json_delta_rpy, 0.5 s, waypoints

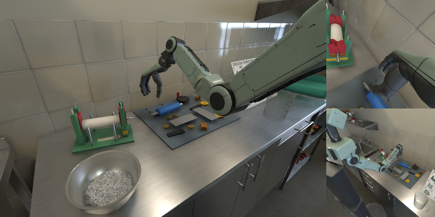R 731 -196 151, -2 4 -100, 99 13 -2, 59, tips 19 17 148, 27 95 150, 5 95 150, -17 96 145. Base. Camera 209 378 448, 55 -71 -45, -79 -61 -2

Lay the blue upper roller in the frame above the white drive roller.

{"arm": {"position": {"x": -37.7, "y": -100.4, "z": -73.3}, "rotation": {"roll": -2.4, "pitch": -1.2, "yaw": -21.4}, "thumb": {"thumb_x": 0.1, "thumb_y": 0.2, "thumb_z": 0.0}, "index": {"index_x": 0.0, "index_y": 0.2, "index_z": 0.0}, "ring": {"ring_x": 0.0, "ring_y": 0.2, "ring_z": 0.0}}}
